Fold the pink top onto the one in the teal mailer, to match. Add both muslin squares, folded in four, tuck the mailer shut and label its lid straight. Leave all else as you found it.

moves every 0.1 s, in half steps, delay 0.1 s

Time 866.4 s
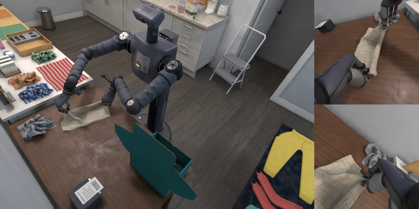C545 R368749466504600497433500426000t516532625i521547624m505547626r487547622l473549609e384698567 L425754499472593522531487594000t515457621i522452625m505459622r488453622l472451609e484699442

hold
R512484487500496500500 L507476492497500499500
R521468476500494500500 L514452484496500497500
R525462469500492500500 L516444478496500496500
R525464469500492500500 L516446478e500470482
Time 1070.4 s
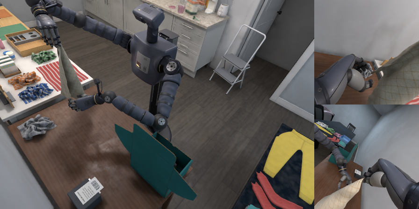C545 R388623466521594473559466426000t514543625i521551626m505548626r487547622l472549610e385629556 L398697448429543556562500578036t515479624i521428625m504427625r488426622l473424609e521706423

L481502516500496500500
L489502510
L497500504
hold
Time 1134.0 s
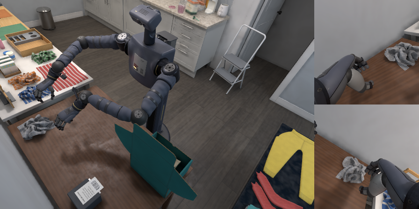C545 R343726469497597475435479427046t515516624i521577625m504578625r487578621l472580609e377681578 L386726424475597496571521567041t515481624i521425625m504425625r488424621l472422609e493691416

L502498499
L501500497
hold
hold
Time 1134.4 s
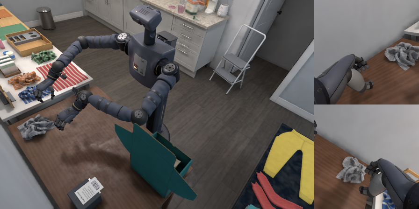C545 R343726469497597475435479427046t515516624i521577625m504578625r487578621l472580609e377681578 L386726423475597496571521567041t515481624i521425625m504425625r488424621l472422609e493691416

hold
R508522467507500496500t500504500i500497500m500496500r500496500l500496500 L530494496505512502500e539496476
R513546433515500495500t500505500i500496500r500495500l500495500 L557490494512522505500e575494458
R520556416520502495500t500505500i500496500m500496500r500495500 L570488487515526508500
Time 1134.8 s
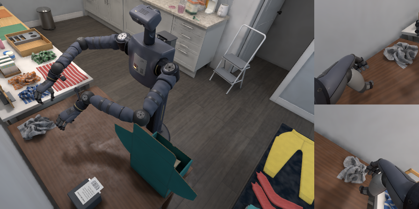C545 R344731463499598480434485426041t515519624i521575625m504575625r487575621l472577609e377683569 L392725423474596502576520562041t515481624i521425625m504425625r488424621l472422609e501690412

R521554418520502495500t500502500i500499500m501500500r500497500l500497500 L569490490517528507500
R520558434515504495500t500510498i500495499m500498499e511516407 L563488497514526506500
R521560449512506496500t500503499i500499500m500499500e516516425 L555486506512526505500
R522562455510508497500t501512497i500493499m500496499 L551488508511526504500
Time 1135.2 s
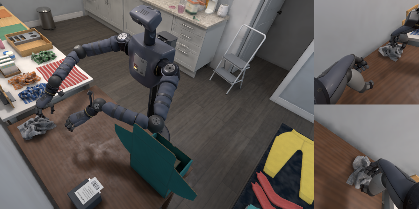C545 R348742449503600492432496427032t515525624i521571625m504573624r487572621l472574609e378686553 L404723422471594516585518550041t515481624i521425625m504425625r488424621l472422609e515689406

R523558457508506498500t500499501i500501501m500501501 L549490504511524504500
R515538472504504500500t500509499i500496500m500498500 L531494500506514504500
R506512490t499492502i500503501m500500501
L499498503
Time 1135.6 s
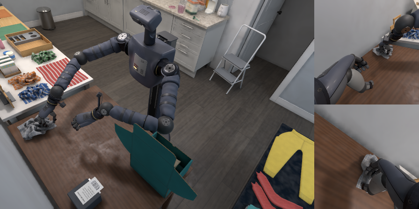C545 R353752442504600497429500429024t516531623i521569625m504571625r487572621l472574609e382690540 L412721423471592525591518538041t515481624i521425625m504425625r488424621l472422609e527687403

hold
hold
hold
R501500497
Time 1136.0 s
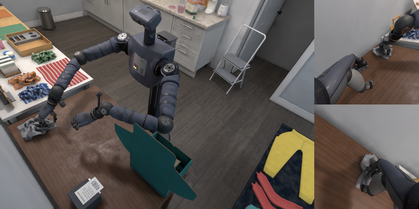C545 R352752442504600496429500429034t515522624i521571626m504571625r487572621l472574609e382690540 L412721424471593525591518538041t515481624i521425625m504425625r488424621l472422609e527687403

L500502500
R500500500
hold
hold
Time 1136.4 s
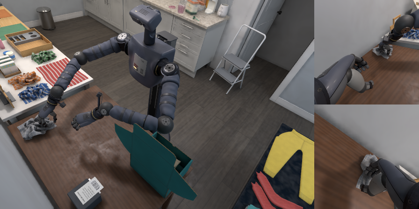C545 R352752442504600496429500429034t515522624i521571626m504571625r487572621l472574609e382690540 L412721424471593525591518538041t515481624i521425625m504425625r488424621l472422609e527687404

R499508498503502501500
R497516499
R496520502501504502500
R496520502501504502500
